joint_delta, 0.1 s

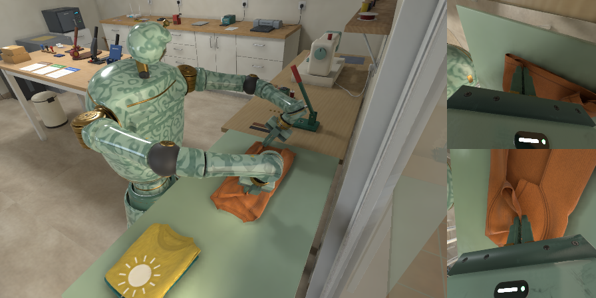R joints 107 6 -111 52 -80 104 -106, 560 -29 835, -43 24 -87, 86 41 -31, 4. L joints 89 45 -78 78 157 -139 -1, 500 278 827, -50 -16 -85, 86 -5 -50, 2. Torso joints 202. Base. Camera 836 -614 1492, -43 68 -59, 86 51 -4

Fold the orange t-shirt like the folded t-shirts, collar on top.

R498495501486499498486503 L505485500473497494492498
